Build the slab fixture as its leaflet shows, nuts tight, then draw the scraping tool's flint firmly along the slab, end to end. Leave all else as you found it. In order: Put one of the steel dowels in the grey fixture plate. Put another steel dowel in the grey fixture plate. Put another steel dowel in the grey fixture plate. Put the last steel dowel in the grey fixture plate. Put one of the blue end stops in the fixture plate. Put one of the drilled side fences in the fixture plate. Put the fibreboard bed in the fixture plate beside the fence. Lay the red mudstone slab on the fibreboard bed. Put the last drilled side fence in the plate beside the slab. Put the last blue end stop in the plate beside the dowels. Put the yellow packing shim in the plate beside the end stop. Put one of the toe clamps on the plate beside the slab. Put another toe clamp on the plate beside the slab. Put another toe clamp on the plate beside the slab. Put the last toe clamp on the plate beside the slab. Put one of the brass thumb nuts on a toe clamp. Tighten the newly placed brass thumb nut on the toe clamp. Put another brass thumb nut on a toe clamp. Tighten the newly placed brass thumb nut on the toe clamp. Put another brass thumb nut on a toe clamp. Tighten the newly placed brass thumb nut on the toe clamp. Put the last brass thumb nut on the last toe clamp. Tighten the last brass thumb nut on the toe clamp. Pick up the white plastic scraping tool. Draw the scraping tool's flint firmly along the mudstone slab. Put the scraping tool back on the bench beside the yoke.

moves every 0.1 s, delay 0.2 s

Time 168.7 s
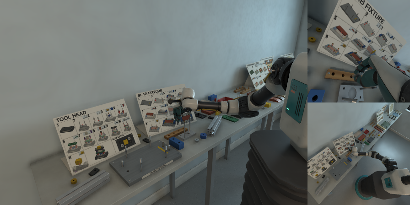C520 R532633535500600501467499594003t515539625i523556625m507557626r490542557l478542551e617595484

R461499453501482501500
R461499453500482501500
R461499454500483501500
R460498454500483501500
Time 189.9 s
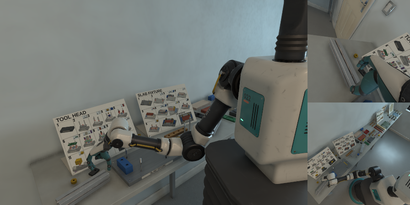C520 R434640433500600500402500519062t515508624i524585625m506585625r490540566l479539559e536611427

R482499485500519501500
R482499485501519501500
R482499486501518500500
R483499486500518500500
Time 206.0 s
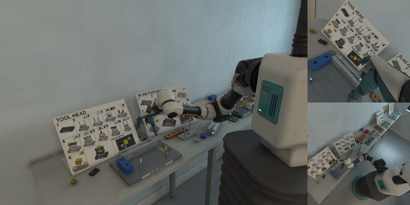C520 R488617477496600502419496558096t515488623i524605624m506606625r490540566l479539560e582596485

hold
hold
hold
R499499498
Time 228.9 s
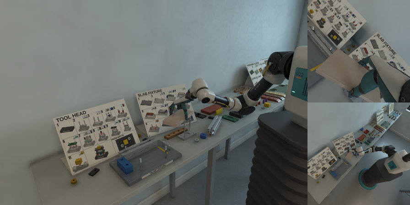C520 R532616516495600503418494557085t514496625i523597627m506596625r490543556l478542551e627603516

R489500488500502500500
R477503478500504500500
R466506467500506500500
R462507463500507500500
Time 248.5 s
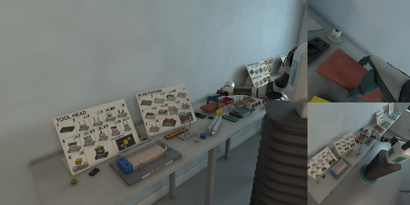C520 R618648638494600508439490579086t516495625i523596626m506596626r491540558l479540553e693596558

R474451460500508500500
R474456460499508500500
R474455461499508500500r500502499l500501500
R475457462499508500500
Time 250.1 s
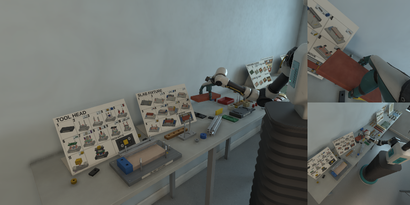C520 R589617599495600507451491587086t515495625i524596626m506596626r490543556l478542551e672604545

R499495497 B510556574
B511559577
B511558576
B510553571
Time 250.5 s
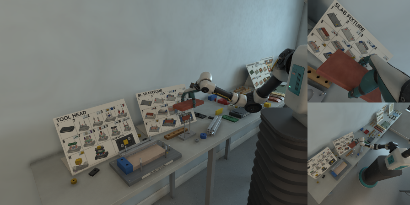C520 R550616560494600506435492576086t515495625i524596626m506596626r490543556l478542551e645604526

B509548564
B508541555
B506531541
B504520527
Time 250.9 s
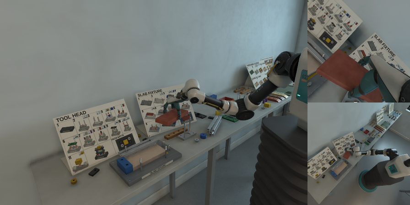C520 R519616511493600505420491560086t515495625i524596626m506596626r490543556l478542551e617603496

Rt501546498m499475497
hold
hold
hold
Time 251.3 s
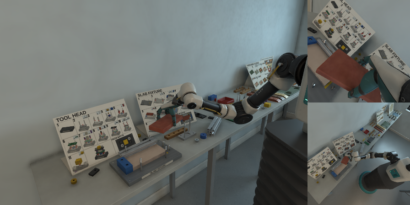C520 R514616499493600505418491556086t516495625i524596626m506596626r490543556l478542551e612603489

hold
hold
hold
hold
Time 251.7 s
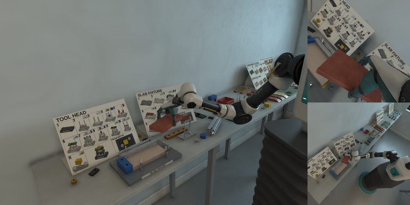C520 R514616501493600504418492556086t515495625i524596626m506596626r490543556l478542551e611603489

hold
R492499490500503500500
R481503478500506500500
R470506466499509500500
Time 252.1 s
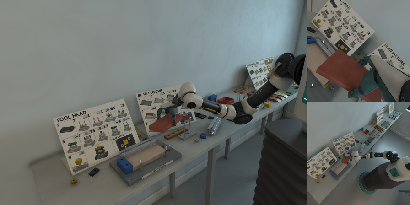C520 R513617500493600505418491557086t515495625i524596626m506596626r490543556l478542551e610604486

R466507463500510500500
R464508461500511500500
R465509462500511500500
R467508465499510501500
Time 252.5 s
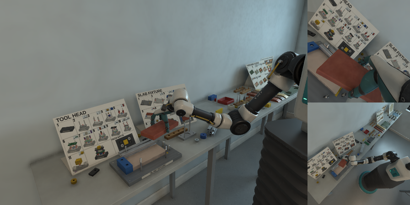C520 R502621488494600504425492566086t515495625i524596626m506596626r490543556l478542551e600607468

R471507468500509501500
R477507474500507501500
R482508479500505500500
R491504488500503500500
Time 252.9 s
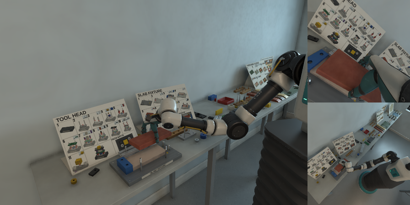C520 R490627474494600504435493576086t515495625i524596626m506596626r490543556l478542551e588602450

Rt501545498i499475501
hold
hold
hold
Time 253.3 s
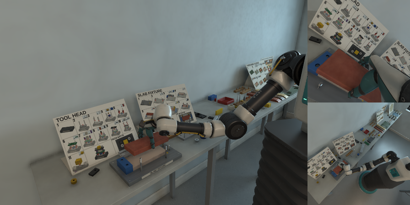C520 R486630470495600505438493578086t515495625i524596626m506596626r490543556l478542551e584598445

hold
R501502498
R500510498501501499500
R501519498
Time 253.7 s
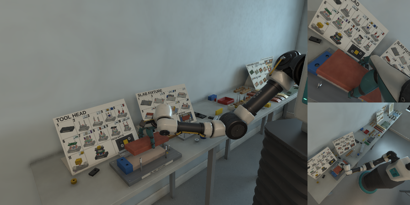C520 R486630470494600505438493578086t515495625i524596626m506596626r490543556l478542551e584598445

R501520498
R502519498
R502514498
R501508499
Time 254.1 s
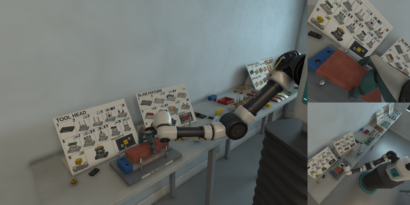C520 R486639470496600505438493578086t515495625i524596626m506596626r490543556l478542551e584598444

R500504498
R500502498
R500501498
R500501498
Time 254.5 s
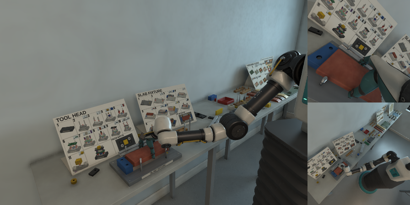C520 R486645470496600505438493578086t515495625i524596626m506596626r490543556l478542551e585599444

R500500499
R501499499
hold
hold
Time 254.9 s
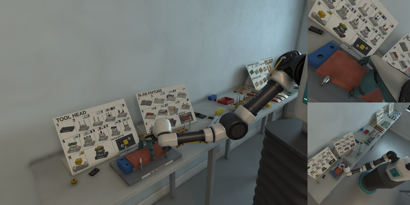C520 R486647469495600506438492578086t515494624i524596626m506596626r490543556l478542551e584598444

R501495499500500500500
hold
hold
hold
R501498499t500527502i499486501m500485499
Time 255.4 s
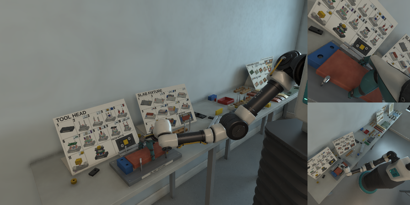C520 R485647469495600507439492578086t515494624i524596626m506596626r490543556l478542551e584598444

Rt500504501i500498500m500497500
Rt500498500i500502500m500502500
R501498500t500497499i500503500m500504500
Rt500499500
hold
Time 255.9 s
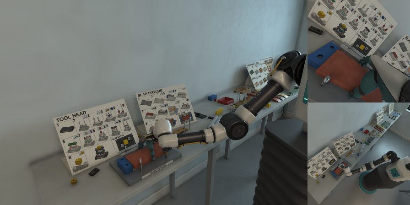C520 R485647469494600507439491578092t515490624i524597626m506596626r490543556l478542551e584598444

hold
Rm500504500
R502500499t501502501m500505500
R503502498499500499500
R504502497500500500500i500501500m500506499
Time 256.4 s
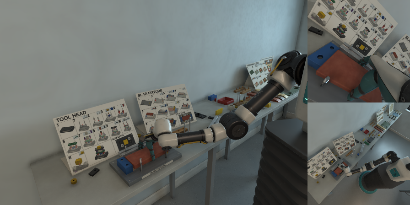C520 R485646469495600506439492578094t515489623i524599626m506597626r490543556l478542551e584598444

R504499497505500503500
R504497496509500506500
R504494495511500508500
R503494497510500507500m500499500
